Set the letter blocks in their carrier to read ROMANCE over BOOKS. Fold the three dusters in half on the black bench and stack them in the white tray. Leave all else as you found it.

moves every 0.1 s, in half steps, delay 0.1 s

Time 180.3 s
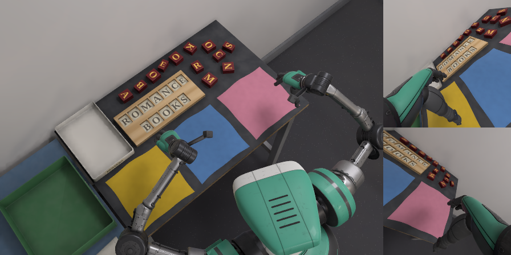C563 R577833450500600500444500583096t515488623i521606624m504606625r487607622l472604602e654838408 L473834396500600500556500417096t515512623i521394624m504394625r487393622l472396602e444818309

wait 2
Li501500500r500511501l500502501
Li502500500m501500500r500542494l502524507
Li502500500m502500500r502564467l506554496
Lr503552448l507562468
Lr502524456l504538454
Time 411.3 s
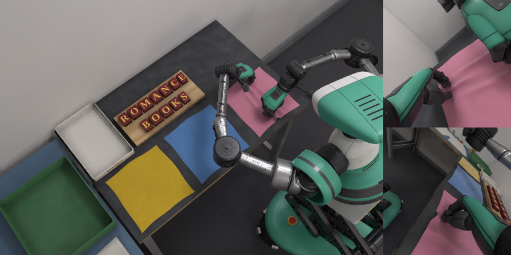C563 R571875451502600501423502436000t515551623i523553626m506552625r490540561l479539555e659848506 L543874486500600500423500437016t516456625i524426625m506424625r490460566l478461560e519830391

Rr500501497l500501498 Lt500492496i499506499m500506499r500500499l501500499
Rl500501498 Lt502477489i498515497m499514496r500500497l501500497
Ri496481491 Lt504467482i498520495m499520494
Rr499501499l500501499 Lt503475486r500500497l501500497
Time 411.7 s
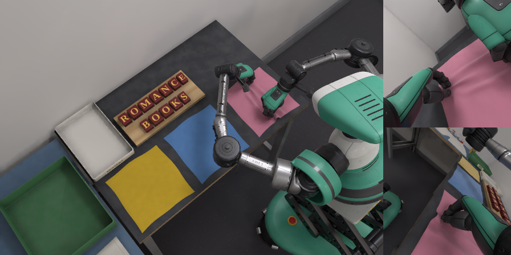C563 R571875451502600501423502436000t514551623i523553626m506552625r491541557l479540552e659848506 L543874486500600500423500436000t516446621i523433624m506430624r490460565l479461559e519830391

Rl500501499 Lm500510497r500500497l501500497
Rr499501499
Rr500502499l500501499 Lt504478487i498516496m500512496r500500497l500500498
Lr500500497l500500498
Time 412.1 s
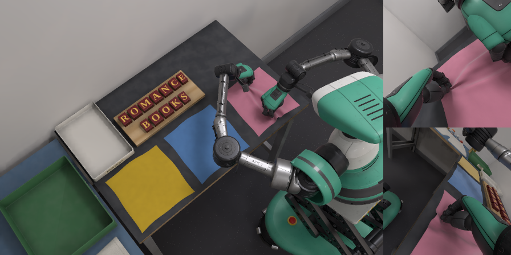C563 R571875451502600501423502436000t515551623i524552626m506552625r490541556l478541551e659848506 L543874486500600500423500436000t515441620i524434624m506434623r490460561l479461555e519830391

Li497515495l500500498
Li497515495m500512495r500499498l500499498
hold
Lr500499499l500499499
Lr499499499l500499499
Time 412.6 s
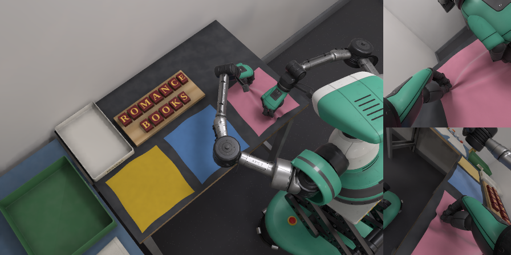C563 R571875451502600501423502436000t515551623i524552626m506552625r490543556l478542550e659848506 L543874486500600500423500436000t515441620i524436625m506435624r490459557l479460552e519830391

hold
Lr500499499l500499499
Lr500499499l500499499
hold
Lr500498499
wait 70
R504498500 L500494500
R504492500 L500486500
R502482500 L500478500m500513495
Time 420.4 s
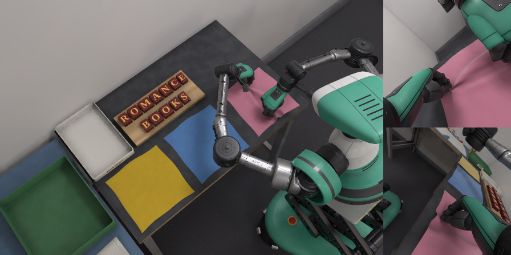C563 R571875451502600501423503436000t515551623i524551626m506552625r490543556l478542550e659848506 L543874486500600500423500436000t515441620i524436625m506435624r490457556l478458551e519829391

R500476498 L502476500t504478486
R500478498 L502480500
R500484500 L500486500
R500490500 L500490500
